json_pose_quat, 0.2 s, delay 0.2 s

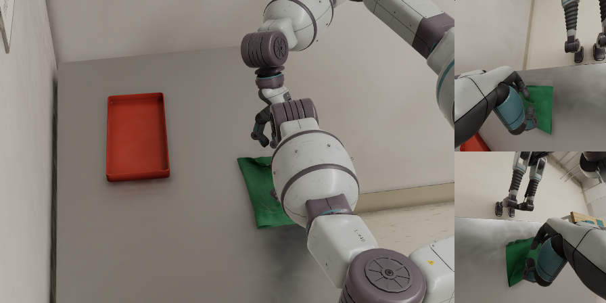R 569 -273 54, 39 1 -92, -71 64 -29, 13, tips 24 34 133, 26 82 135, 8 54 93. L 567 -120 52, 39 -1 -92, 69 66 29, 13, tips 24 -35 133, 26 -82 135, 9 -54 92. Base. Camera 873 1093 1135, -11 -78 -61, -99 15 -1
{"right": {"position": [0.569, -0.273, 0.054], "rotation": [0.183, -0.415, 0.888, -0.079], "gripper": 0.013, "thumb": [0.024, 0.034, 0.133], "index": [0.026, 0.082, 0.135], "middle": [0.008, 0.054, 0.093]}, "left": {"position": [0.567, -0.120, 0.052], "rotation": [0.185, 0.403, 0.893, 0.079], "gripper": 0.013, "thumb": [0.024, -0.035, 0.133], "index": [0.026, -0.082, 0.135], "middle": [0.009, -0.054, 0.092]}, "base": [0.000, 0.000, 0.000]}

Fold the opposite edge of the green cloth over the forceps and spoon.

{"right": {"position": [0.551, -0.281, 0.048], "rotation": [0.097, -0.217, 0.971, -0.033], "thumb": [0.024, 0.034, 0.134]}, "left": {"position": [0.549, -0.113, 0.046], "rotation": [0.098, 0.203, 0.974, 0.031], "thumb": [0.024, -0.034, 0.133], "middle": [0.009, -0.054, 0.093]}}
